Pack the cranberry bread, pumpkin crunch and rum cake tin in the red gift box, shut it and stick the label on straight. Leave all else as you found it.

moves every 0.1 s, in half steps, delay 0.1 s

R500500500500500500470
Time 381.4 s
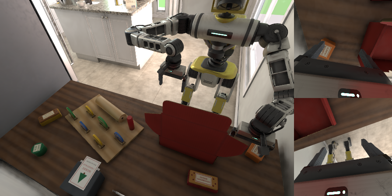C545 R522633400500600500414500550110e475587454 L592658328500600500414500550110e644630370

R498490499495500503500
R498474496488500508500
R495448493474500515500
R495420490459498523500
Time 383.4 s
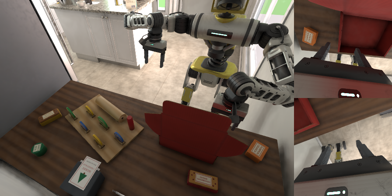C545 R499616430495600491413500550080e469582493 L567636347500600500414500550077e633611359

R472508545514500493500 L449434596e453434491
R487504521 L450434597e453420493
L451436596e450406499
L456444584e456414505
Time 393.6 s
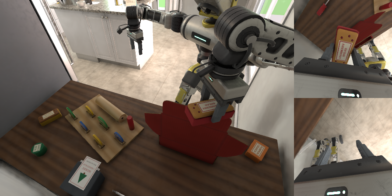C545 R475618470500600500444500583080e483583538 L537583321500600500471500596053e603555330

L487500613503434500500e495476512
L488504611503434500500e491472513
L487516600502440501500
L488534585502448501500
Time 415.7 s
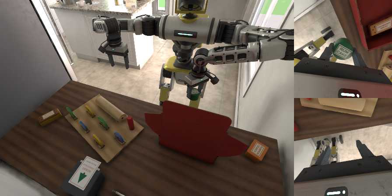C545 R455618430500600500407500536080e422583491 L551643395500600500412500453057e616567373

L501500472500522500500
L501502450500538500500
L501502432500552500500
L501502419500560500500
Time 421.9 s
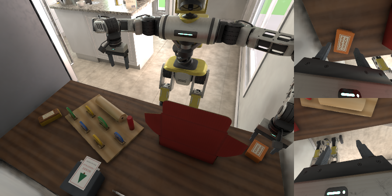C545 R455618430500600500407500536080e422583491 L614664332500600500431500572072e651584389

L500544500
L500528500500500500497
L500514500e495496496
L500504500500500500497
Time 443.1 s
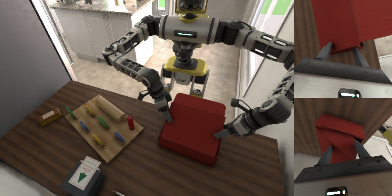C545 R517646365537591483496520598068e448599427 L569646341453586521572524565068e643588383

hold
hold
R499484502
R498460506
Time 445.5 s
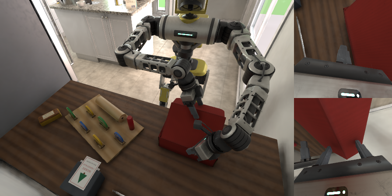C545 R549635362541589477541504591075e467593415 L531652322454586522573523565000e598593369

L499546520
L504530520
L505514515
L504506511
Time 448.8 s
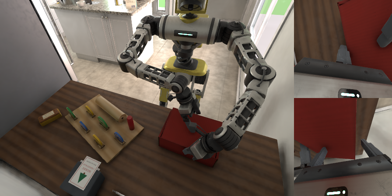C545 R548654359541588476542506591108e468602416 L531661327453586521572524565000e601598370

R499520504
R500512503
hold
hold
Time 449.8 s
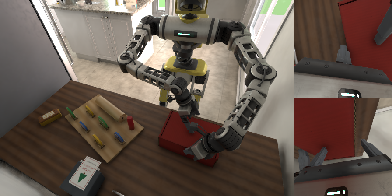C545 R548655360541588477542505591108e468604417 L532659326453586521572523565000e602597370

R484404510500500503500 L562422469
R463410503498502506500 L585428478e555460500
R438432492494502510500e464452511 L603442491500500500538e576462510
R410464475490504515500e455460522 L611452501
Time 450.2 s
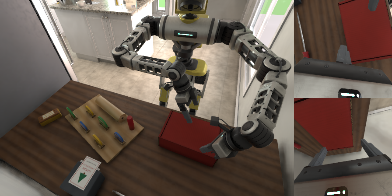C545 R542637361538589475543507590108e463594417 L548644321453586521572524565000e610590370

R390488465486506519460e455472524 L605458504
R377504459485506524460e454486529 L581470504
R374506457485504524460 L551482502
R372508455485506524470 L524492500
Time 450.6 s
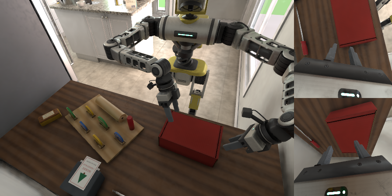C545 R517634354523590464544524587065e453588422 L568636322453586521572524565038e626586374

R371506457485506524500 L507496501
R371506457483506525500
R374506457483506525500
R374506457485506524500
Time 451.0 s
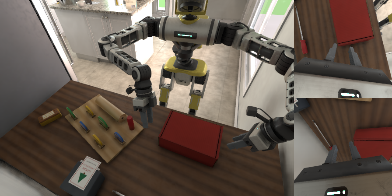C545 R489635344505588452541542581038e446587428 L570635322453586521572524565038e628585375

R372506458485506524500
R372504458483506525500
R374504457483508525500
R374504459483508525500
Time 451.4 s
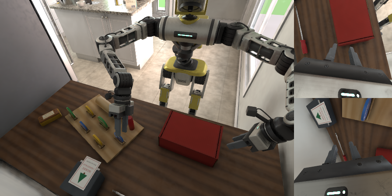C545 R461636334487581443535558574038e441588432 L570635322453586521572524565038e628585375

R378508460485506524500e500506500
R405534466487504518500
R440558472491502511500
R472556481
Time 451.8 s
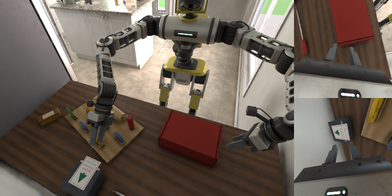C545 R438642326473572436529570566038e442590432 L570635322453586521572524565038e628584375

R492534491499500502500 L501500498
R501514498
hold
R503502500
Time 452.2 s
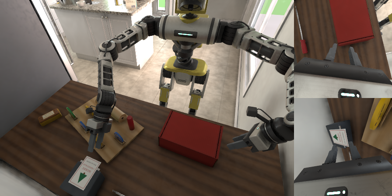C545 R436648325472571435528571565038e444595431 L570635322453586521572524565038e628585375

hold
hold
hold
R498506496
R496514489
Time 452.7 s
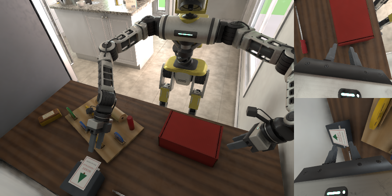C545 R436648324472571435528571565038e444595431 L570635322453586521572524565038e628585375

R491528479
R487538473
R488542471
R488538474
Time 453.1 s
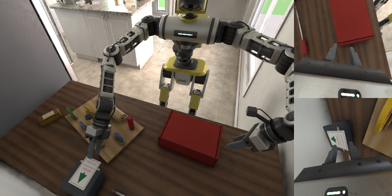C545 R434655320472571435528570565038e449599426 L570635322453586521572524565038e628585375

R492524482
R497510492
hold
R500500500
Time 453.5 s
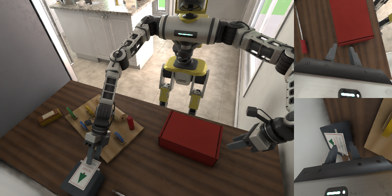C545 R432660317472571435528570565038e458603421 L570635322453586521572524565038e628585375

R498500499500500500475
hold
hold
hold
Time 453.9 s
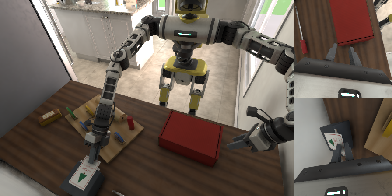C545 R432660316472571435528571565013e458603421 L570635322453586521572524565038e628585375

R500498500
R497490497
R497482495
R497476492
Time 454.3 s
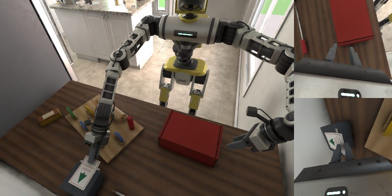C545 R432658316472571435528570565013e458602421 L570635322453586521572524565038e628585375

R497480492
hold
R498496499
hold
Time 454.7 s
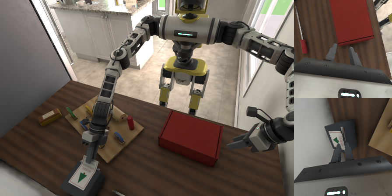C545 R432655315472571435528570565013e459601420 L570635322453586521572524565038e628585375

R501500498500500500487
hold
hold
hold
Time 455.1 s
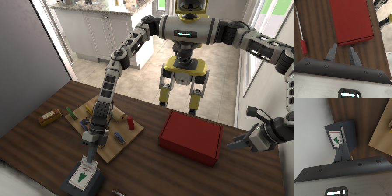C545 R432655315472571435528570565000e460601420 L570635322453586521572524565038e628585375

R498494499
R498482496
R497462495
R497442497
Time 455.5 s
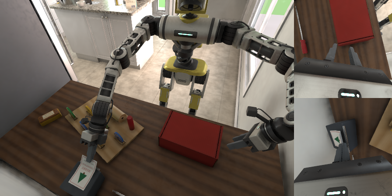C545 R432652314472571435528570565000e459600420 L570635322453586521572524565038e628585375

R502422504
R505402512
R505408515
R502432513
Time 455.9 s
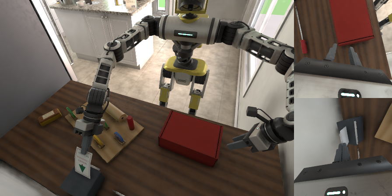C545 R432634316472571435528571565000e453591423 L570635322453586521572524565038e628585375

R502464507
R502486501
hold
hold
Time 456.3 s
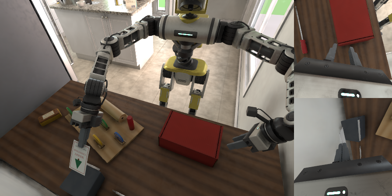C545 R432627317472571435528570565000e450586425 L570635322453586521572524565038e628585375

hold
R518502507
R539502513
R571502522
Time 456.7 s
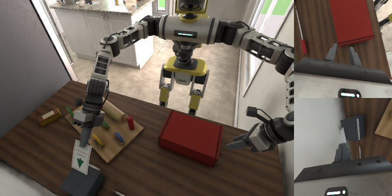C545 R435627318472571435528570565000e449586425 L570635322453586521572524565038e628585375

R599502530
R615502536
R619502537500502500500
R623504538
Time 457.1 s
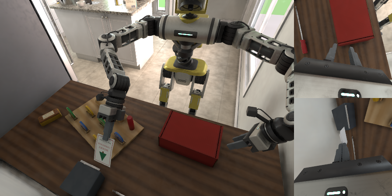C545 R457627325472571435528571565000e446584428 L570635322453586521572524565038e628585375

R623504538
R622504537
R622504537
R623504538500502500500
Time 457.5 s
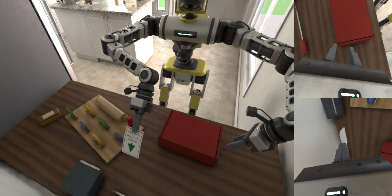C545 R483628333472571435528571565000e451583424 L570635322453586521572524565038e628585375

R622504537
R622502537e566494464
R620504538e577494463
R620504538
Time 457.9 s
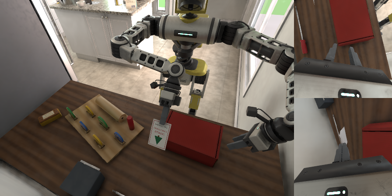C545 R510628342471570435529571564000e463582416 L570635322453586521572524565038e628585375

R620504538
R613502535500502500500
R597502529
R565502519
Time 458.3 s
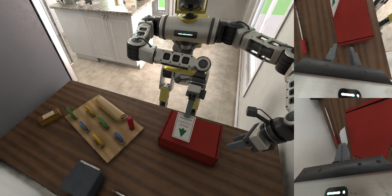C545 R535629350470570435529571564000e482583410 L570635322453586521572524565038e628585375

R533502510
R512500505501500498500
hold
hold
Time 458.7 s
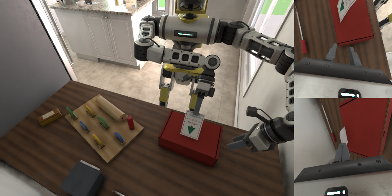C545 R542629352470571436530571564000e490583409 L570635322453586521572524565038e628585375

hold
R498510496
R500520494
R501534496
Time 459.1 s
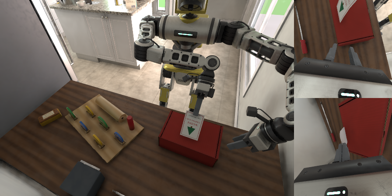C545 R542631351470571436530571564000e490584409 L570635322453586521572524565038e628585375

R504542498
R506540508
R510536519
R512534523
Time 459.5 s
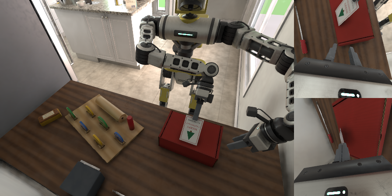C545 R543639352470571436530571564000e491588409 L570635322453586521572524565038e628585375

R512534523
R508534518
R507534514
R505534510
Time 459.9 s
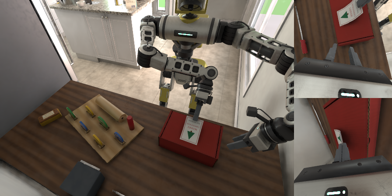C545 R545646357470571436530571564000e493591409 L570635322453586521572524565038e628585375

R502530507
R502518504
R502508501500502500514
hold
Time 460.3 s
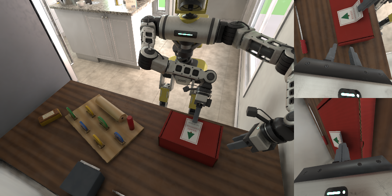C545 R546652358470571436530571564000e494595409 L570635321453586521572524565038e628585375

R500500500500500500500
R500498500
R502498501
R505494510
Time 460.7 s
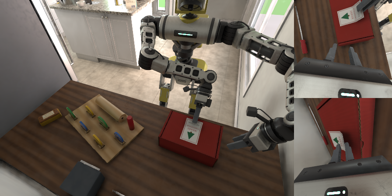C545 R546652358470571436530571564014e494595409 L570635322453586521572524565038e628585375

R509488521
R513480530
R515478532
R510488519
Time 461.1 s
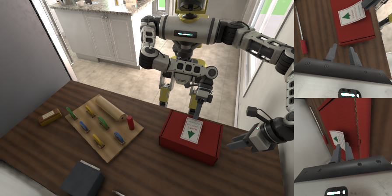C545 R548648364470571436530571564014e495593409 L570635322453586521572524565038e628585375

R505496507
hold
hold
hold
R497504497504500498486
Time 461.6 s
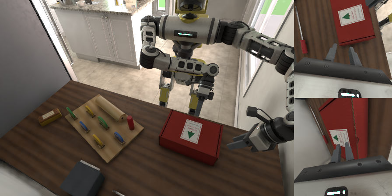C545 R549647365470571436530571564014e496593409 L570635322453586521572524565038e628585375

R497508495511500496500
R495514488519500490500
R493520486527500487500
R492524485530500487500
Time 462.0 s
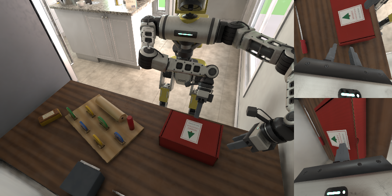C545 R548650363474579444533562571000e494594409 L570635322453586521572524565038e628585375

R493526483527498487500
R495528485516498490500
R494526489505500497500
R497518495
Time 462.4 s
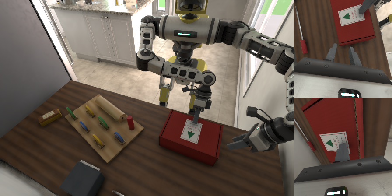C545 R547656360481588458537547580000e491597410 L570635322453586521572524565038e628585375

R500508497
R500500497
R498494496
R493486483
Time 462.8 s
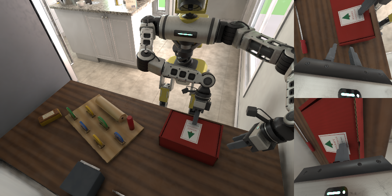C545 R547656359480588458537547580000e491598410 L570635322453586521572524565038e628585375

R487482473
R483490467
R483500467
R490512475
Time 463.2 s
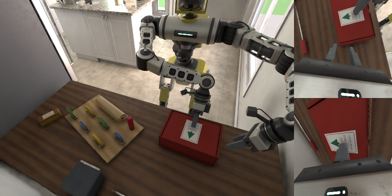C545 R544654353480588458537547580000e491596410 L570635322453586521572524565038e628585374

R495520485
R498516493
R498504499
R498496499
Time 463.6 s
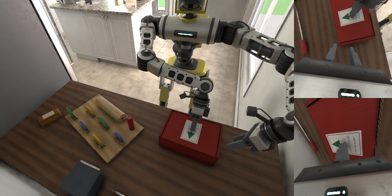C545 R543656350480588457537547580000e492597410 L570635322453586521572524565038e628585375

R498488496
R490484481
R483484467
R483496464
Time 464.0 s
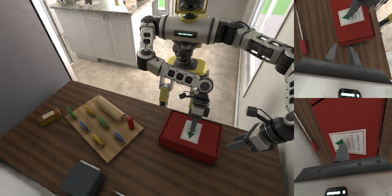C545 R541654348480588458537547580000e492596410 L570635322453586521572524565038e628585374

R488508471
R492516482
R496518489
R498512496
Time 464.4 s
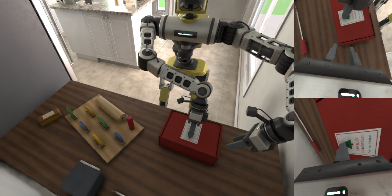C545 R539656342480588458537547580000e493596410 L570635322453586521572524565038e628585374

R500502500
R500490503
R505470510
R513442530
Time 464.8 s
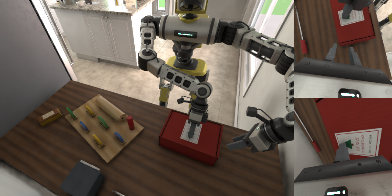C545 R539655342480588457537547580000e493596410 L570635321453586521572524565038e628585375

R523422549500500500540
R527416558500500500540e489466498
R524420555500500500540e494466498
R519440543500500500530
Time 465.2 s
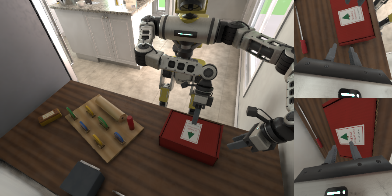C545 R544638353481588457537547580052e490589409 L570635322453586521572524565038e628585375

R513462527
R506482511
R502494504
hold
